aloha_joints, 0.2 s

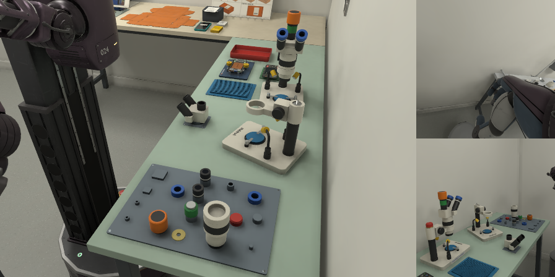R joints -3 120 -43 86 83 -58 134, 265 -683 226, 20 -17 -96, -63 -77 0, 27, tips 13 12 91, 13 67 91, 5 37 63, -8 34 56, -18 33 50. Torso joints 692. Base. Camera 672 -836 651, -23 78 -59, 96 28 0
[-0.044, 2.086, -0.743, 1.500, 1.445, -1.011, 2.333, 0.34, 0.013, 0.012, 0.091, 0.013, 0.067, 0.091, 0.005, 0.037, 0.063, -0.008, 0.034, 0.056, -0.018, 0.033, 0.050, 0.692, 0.000, 0.000, 0.000]

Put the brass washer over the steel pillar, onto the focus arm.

[-0.002, 2.102, -0.804, 1.596, 1.341, -0.902, 2.334, 0.33, 0.013, 0.012, 0.091, 0.013, 0.068, 0.091, 0.005, 0.037, 0.062, -0.008, 0.034, 0.056, -0.018, 0.033, 0.050, 0.692, 0.000, 0.000, 0.000]
